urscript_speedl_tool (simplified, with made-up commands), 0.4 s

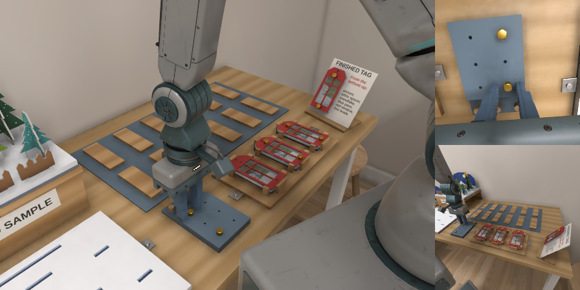R -50 472 466, 0 100 0, -66 0 -75, 24. Base. Camera 496, 0 58 82, 100 -1 0

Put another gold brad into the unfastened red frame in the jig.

speedl(in_tool([0.000, 0.000, 0.001, 0.00, 0.00, 0.00]), a=5)
rq_move(254)
set_base([0.000, 0.000, 0.000])
